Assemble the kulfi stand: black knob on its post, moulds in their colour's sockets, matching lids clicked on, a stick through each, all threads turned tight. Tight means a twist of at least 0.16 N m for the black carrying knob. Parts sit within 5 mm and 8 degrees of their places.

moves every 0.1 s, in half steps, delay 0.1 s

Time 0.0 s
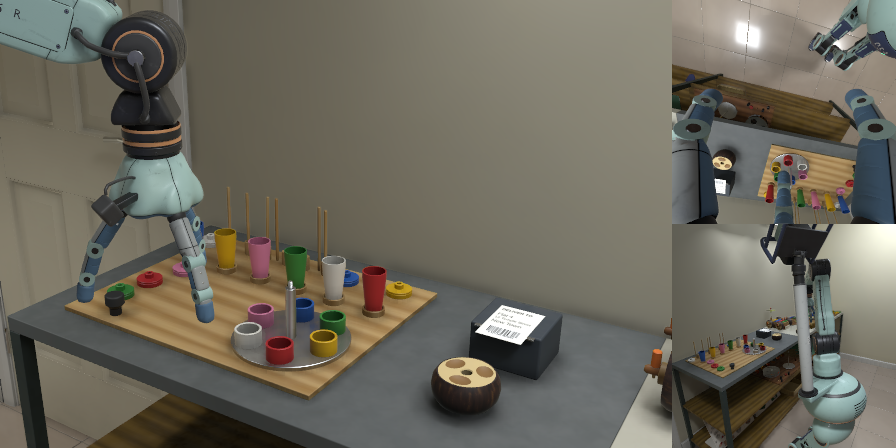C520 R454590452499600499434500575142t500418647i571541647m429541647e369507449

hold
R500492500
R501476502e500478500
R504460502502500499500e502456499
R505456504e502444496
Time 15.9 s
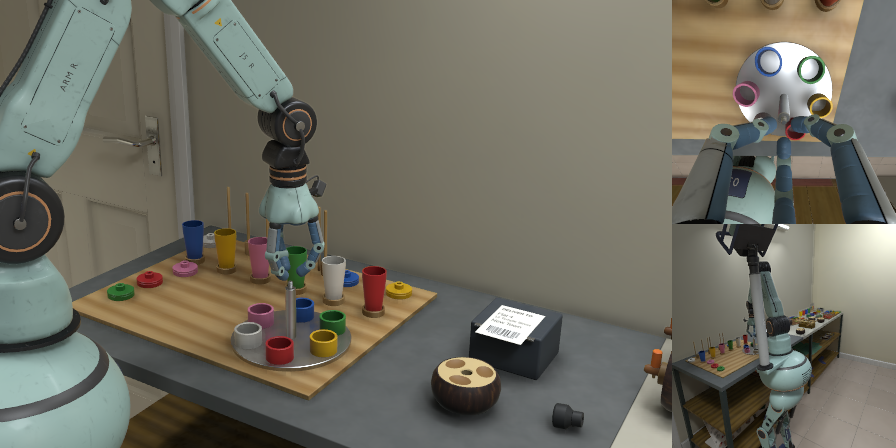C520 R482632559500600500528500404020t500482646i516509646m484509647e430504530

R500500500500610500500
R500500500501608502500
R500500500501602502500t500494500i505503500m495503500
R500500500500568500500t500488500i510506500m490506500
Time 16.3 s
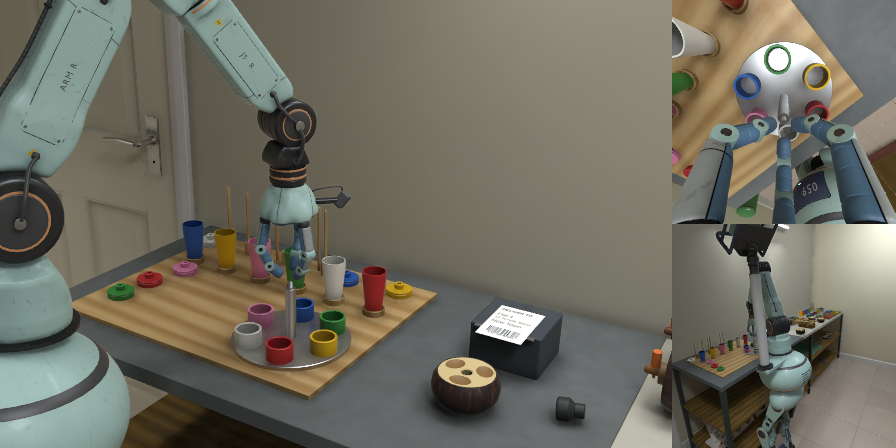C520 R482632559500600500449500414021t500482646i516509646m484509647e431504530

R500500500500532500500
R500500500500510500500
hold
hold
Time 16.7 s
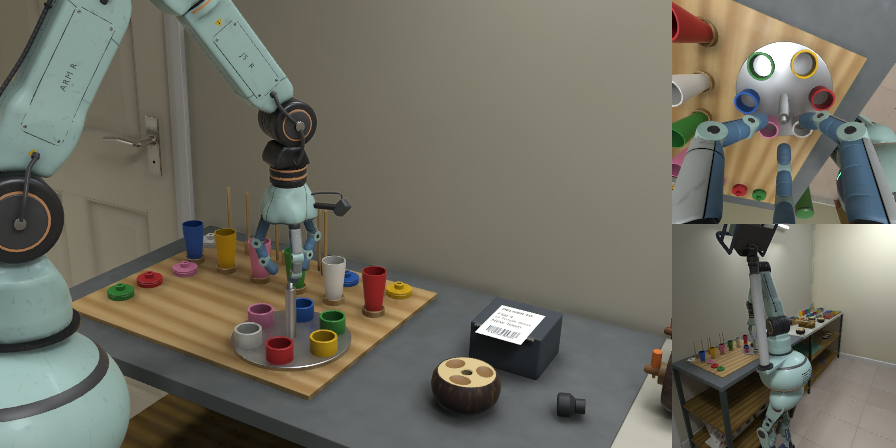C520 R482632559500600500430500428043t500470646i525514646m475514647e430504530

hold
hold
hold
R500500500500456500500
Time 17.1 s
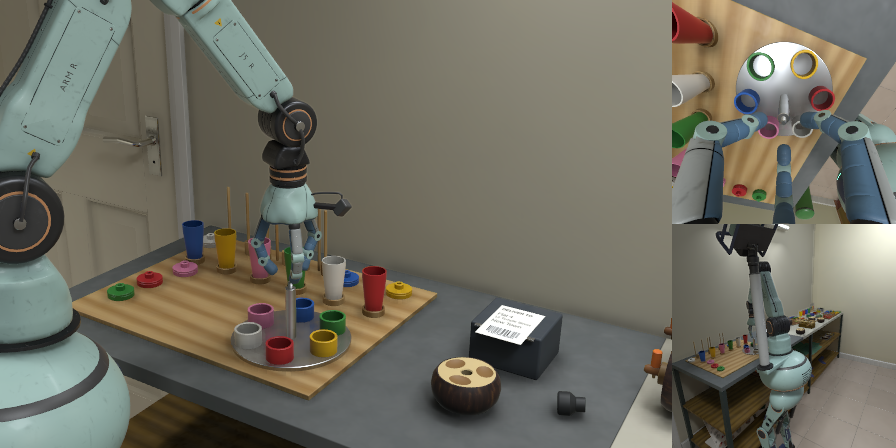C520 R482632559500600500430500428044t500470646i526515646m474515647e430504530

R500500500499410498500
R500500500499394498500
R500500500500392500500
R500500500500392500500
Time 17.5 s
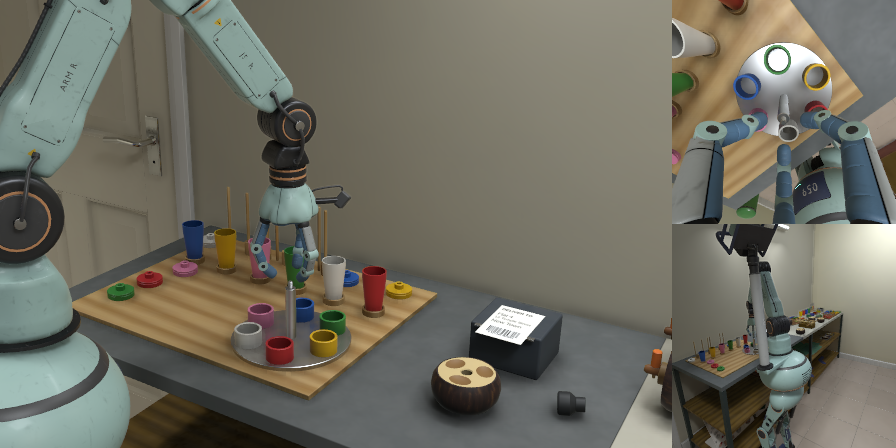C520 R482632559500600500476500403044t500470646i526515646m474515647e430504530

R500500500500392500500
R500500500499392498500
R500500500499392498500
R500500500500392500500
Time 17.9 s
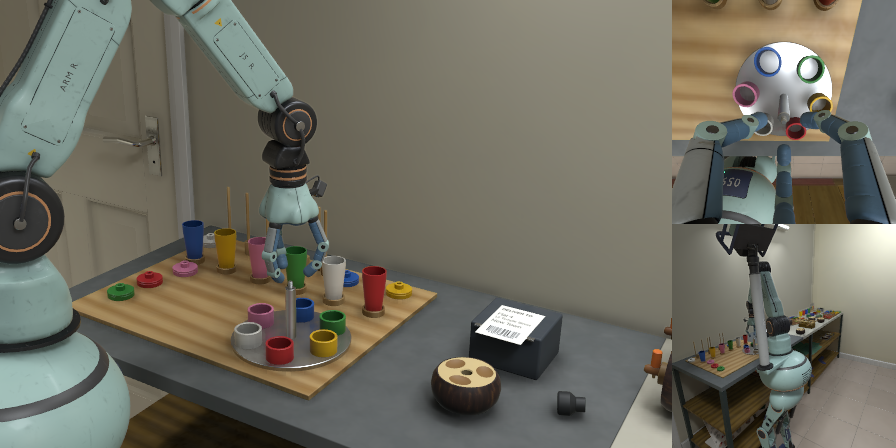C520 R482632559500600500563500422044t500470646i526515646m474515647e430504530

R500500500500392500500
R500500500500392500500
R500500500500392500500
R500500500499394498500
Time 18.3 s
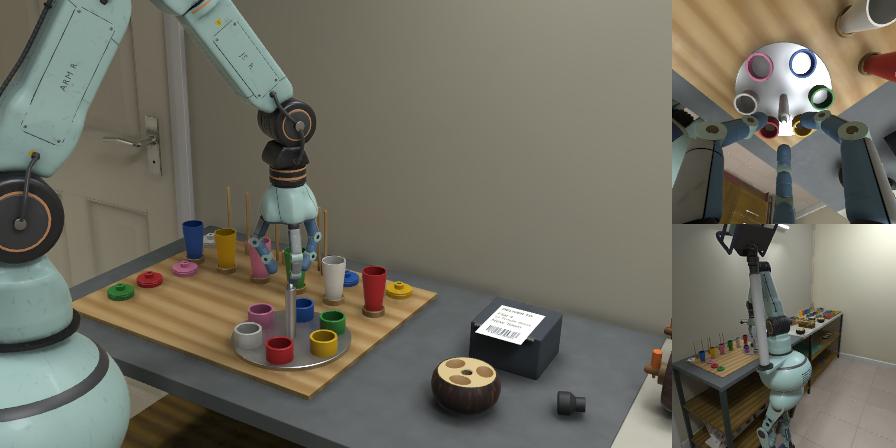C520 R482632559500600500599500483044t500470646i526515646m474515647e430504530

R500500500499392498500
R500500500500392500500
R500500500500392500500
R500500500499394498500
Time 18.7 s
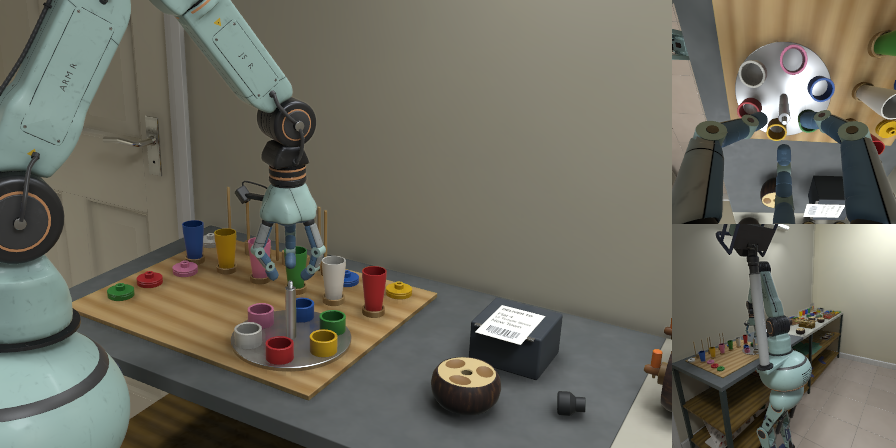C520 R482632559500600500580500560044t500470646i526515646m474515647e430504530

R500500500499392498500
R500500500500392500500
R500500500500392500500
R500500500499392498500
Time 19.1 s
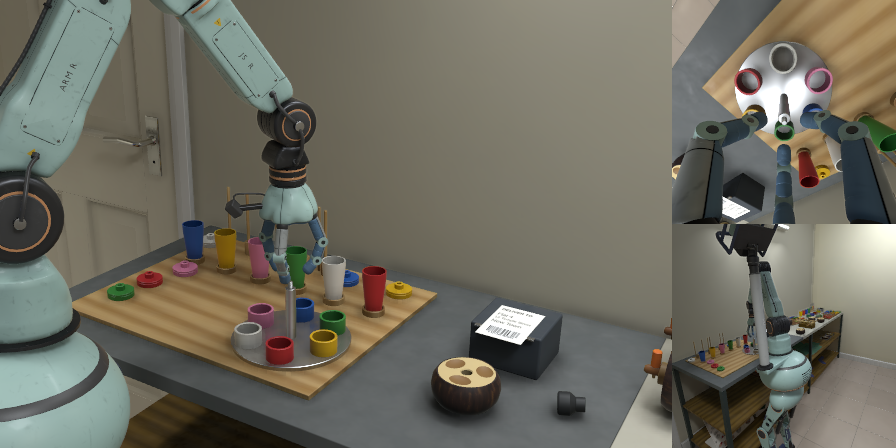C520 R482632559500600500512500599044t500470646i526515646m474515647e430504530

R500500500499392498500
R500500500499392498500
R500500500499392498500
R500500500499394498500
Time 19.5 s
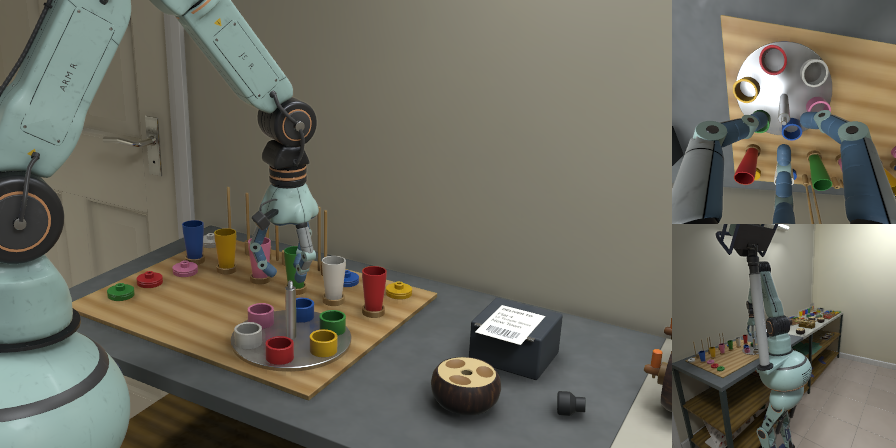C520 R482632559500600500435500576044t500470646i526515646m474515647e430504530

R500500500500392500500
R500500500500392500500
R500500500499400498500t500506500i495497500m505497500
R500500500499434498500t500512500i490494500m510494500
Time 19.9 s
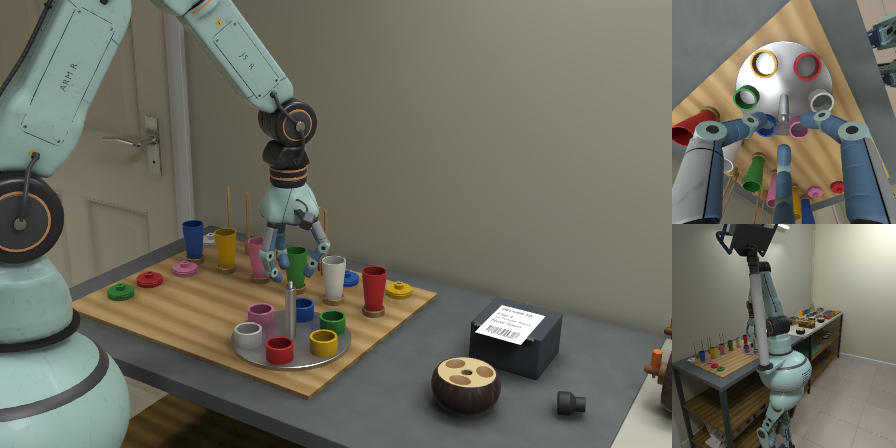C520 R482632559500600500400500496043t500470646i526515646m474515647e430504530

Rt500506500i495497500m505497500
R500500500500534500500t500504498i494497498m507496497
R500500500501584502500t500503500i497498500m503498500
R500500500501606502500t500505499i494497498m506496498
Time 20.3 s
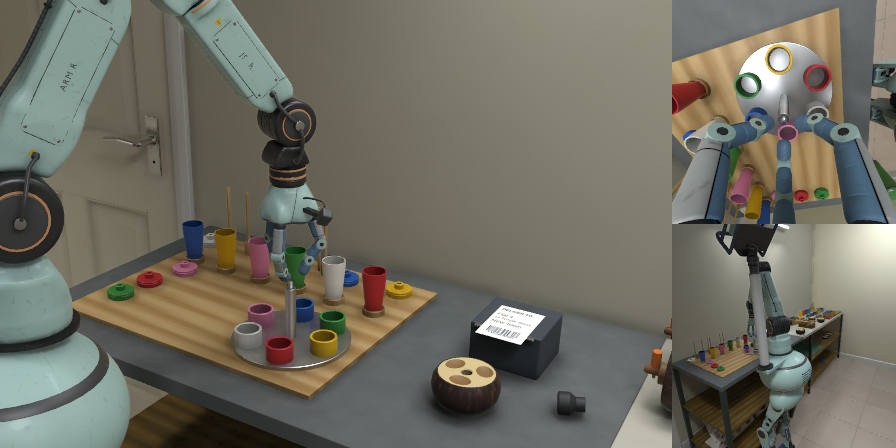C520 R482632559500600500400500495025t500479646i518510646m483510646e430504530

R500500500500610500500t500509497i489494495m511493495
R500500500500608500500t500500501i500500501m500500501
R500500500501610502500t500502499i498499499m503499499
R500500500501610502500t500496502i505503503m495503503
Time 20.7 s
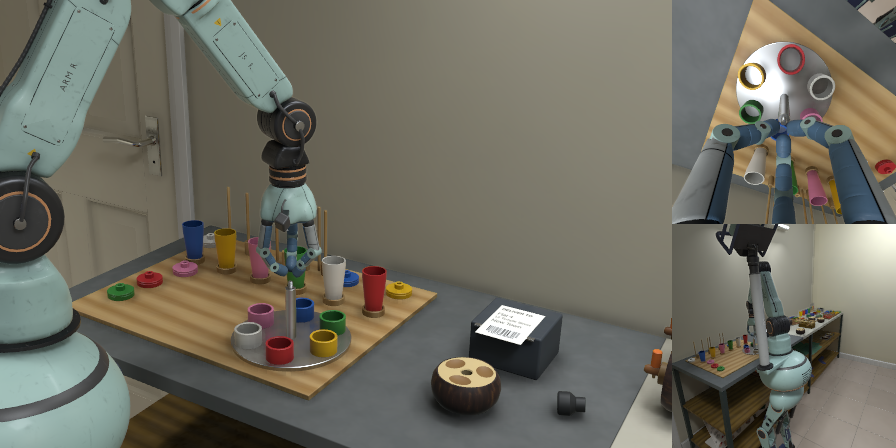C520 R482632559500600500422500563010t500486644i511506643m490505644e430504530

R500500500500610500500
R500500500500610500500m496502502
R500500500501610502500
R500500500501610502500
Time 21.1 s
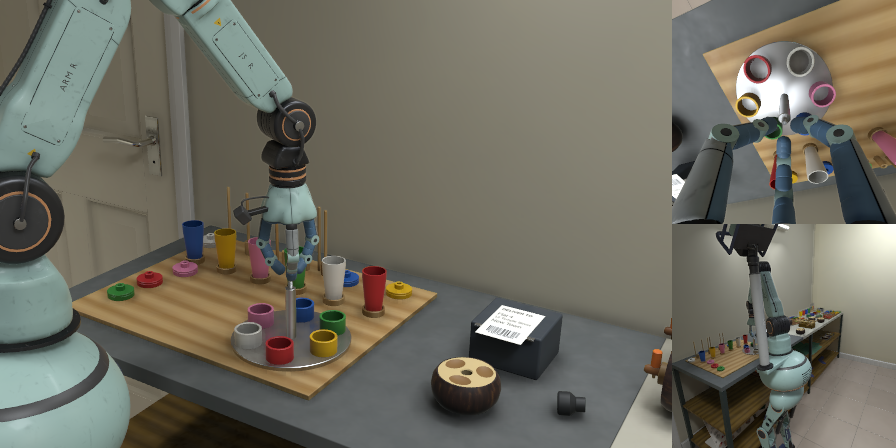C520 R482632559500600500504500600019t500482646i515509646m485508646e430504530

R500500500501608502500
R500500500501608502500
R500500500500608500500
R500500500500608500500
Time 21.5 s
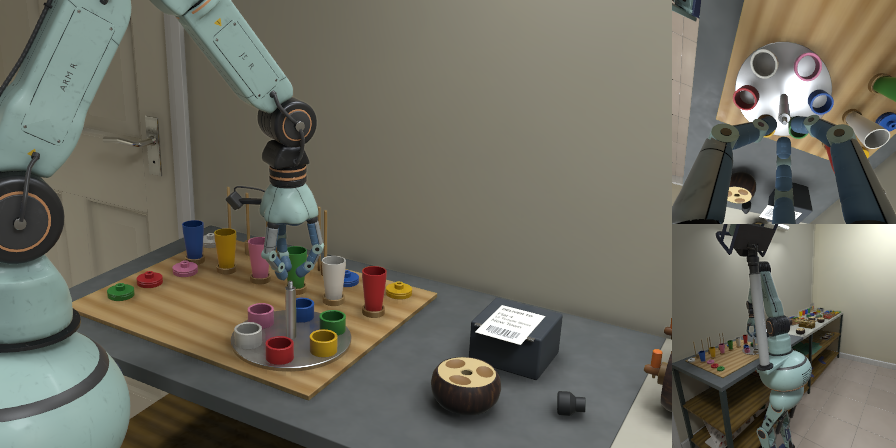C520 R482632559500600500576500565020t500482646i515509646m485508647e430504530

R500500500501610502500
R500500500501610502500
R500500500500608500500
R500500500500608500500
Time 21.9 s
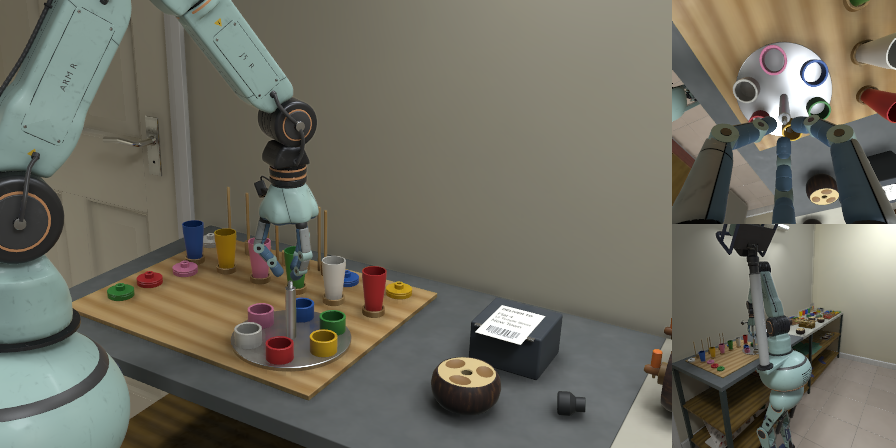C520 R482632559500600500600500498020t500482646i515509646m485508647e430504530

R500500500501610502500
R500500500501610502500
R500500500500610500500
R500500500500608500500
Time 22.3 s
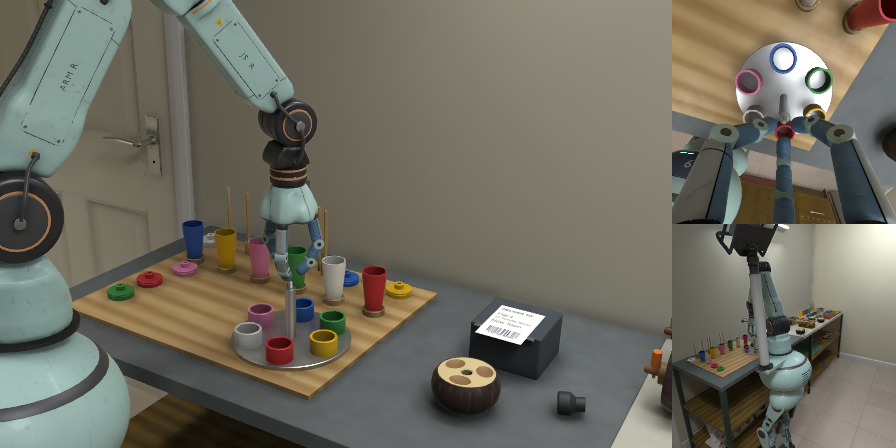C520 R482632559500600500558500419020t500482646i515509646m485508647e431504530

R500500500500610500500
R500500500500610500500
R500500500500610500500
R500500500501608502500
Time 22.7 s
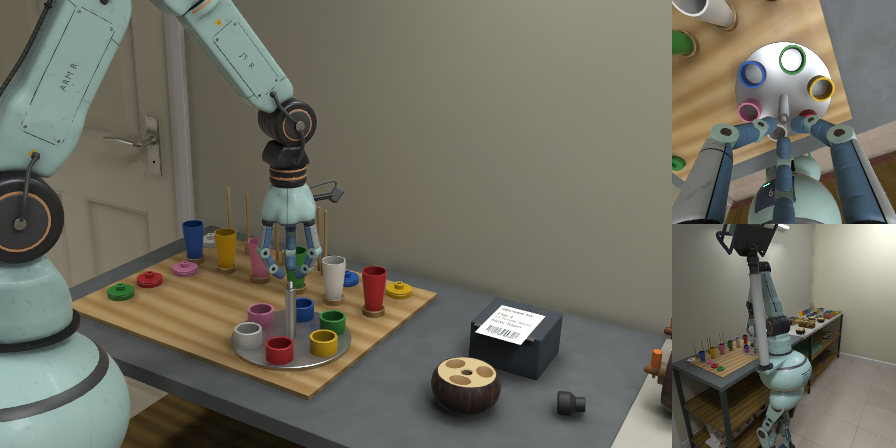C520 R482632559500600500480500402020t500482646i515509646m485508647e430504530

R500500500501604502500t500494500i506503500m494504500
R500500500500568500500t500488500i511506500m489507500
R500500500500530500500
R498500501500510500500
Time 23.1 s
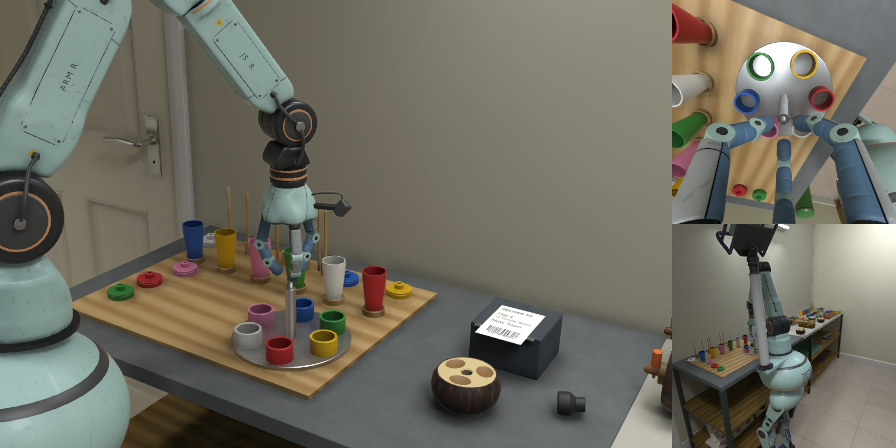C520 R482632559500600500427500432036t500473646i522513646m478513646e430504530

hold
Rm499500500
hold
R500500500500492500500
